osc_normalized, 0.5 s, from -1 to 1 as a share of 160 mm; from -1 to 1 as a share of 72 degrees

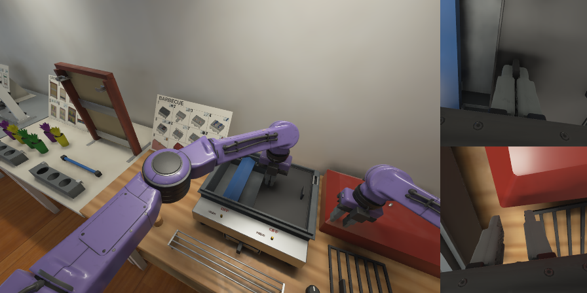R 506 -295 875, 3 12 -99, -22 -97 -12, 29. L 585 -66 914, 0 -1 -100, -22 -98 1, 7. Base. Camera 134 18 1443, 74 17 -65, 22 -98 0

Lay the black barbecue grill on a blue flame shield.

[0.000, 0.000, 0.000, 0.000, 0.000, 0.000, 0.38, 0.001, -0.001, -0.022, 0.015, -0.001, -0.001, 0.54, 0.000, 0.000, 0.000]
